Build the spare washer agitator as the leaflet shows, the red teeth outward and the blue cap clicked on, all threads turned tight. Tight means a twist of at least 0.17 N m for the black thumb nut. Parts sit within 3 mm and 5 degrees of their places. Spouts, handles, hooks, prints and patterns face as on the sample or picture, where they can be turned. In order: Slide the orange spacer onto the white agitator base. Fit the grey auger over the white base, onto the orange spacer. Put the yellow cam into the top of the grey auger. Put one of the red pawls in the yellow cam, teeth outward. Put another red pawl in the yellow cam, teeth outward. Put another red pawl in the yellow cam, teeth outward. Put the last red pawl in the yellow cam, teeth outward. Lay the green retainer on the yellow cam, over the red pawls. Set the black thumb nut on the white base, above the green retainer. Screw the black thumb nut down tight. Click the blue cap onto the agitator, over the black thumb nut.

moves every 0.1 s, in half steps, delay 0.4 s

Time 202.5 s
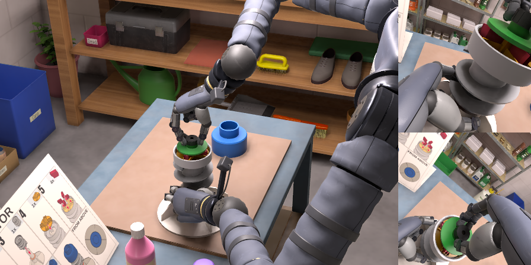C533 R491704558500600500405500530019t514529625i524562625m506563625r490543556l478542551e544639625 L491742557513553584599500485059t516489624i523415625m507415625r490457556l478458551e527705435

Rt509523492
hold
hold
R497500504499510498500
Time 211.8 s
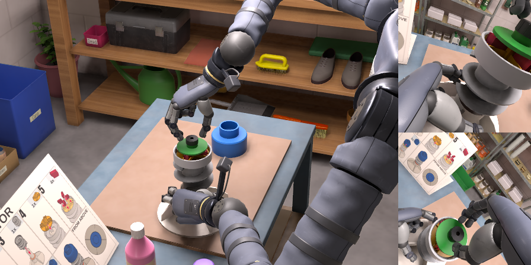C533 R491699560500600500400500498035t515522624i524571625m507572626r490540566l478539559e551633632 L490739552513553584599500485083t515502624i524405625m506404625r490460565l479461559e526702430

R532536591500516500500 L491450444492506502500
R533542589502514499500e566522549 L489444436489508501500
R532544587502512499500e564520541 L488438430489508501500
R530546588500512500500e571524540 L486432426490508503500
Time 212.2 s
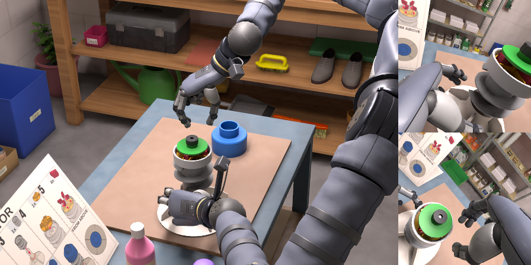C533 R497701574499600500400499508035t515522624i524571625m507572626r490540566l478539559e562633641 L489732542514555582599500484082t515502624i524405625m506404625r490460566l479461559e524693421

R530548588500514500500e570528533 L489432427492508502500
R532550587500514500500e569524527 L489432427492508502500
R529548586500514500500 L487432428492508502500
R528546583500514500500 L487436428492506502500
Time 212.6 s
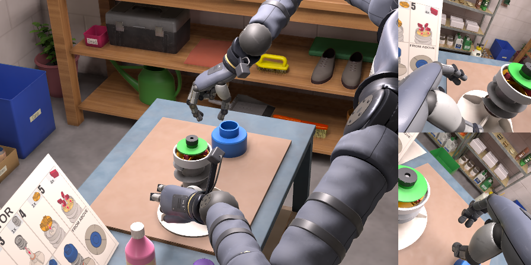C533 R502709591500600501401500516035t515522624i524571625m507572626r490540566l478539559e572637648 L487721529517561578598500479082t515502624i524405625m506404625r490460566l479461559e522678412

R527546576500512500500 L489442431494506501500
R524540567500512500500 L491450439494506501500
R521536557502512499500 L493460452494506501500
R514526540500508500500 L495472464494506501500
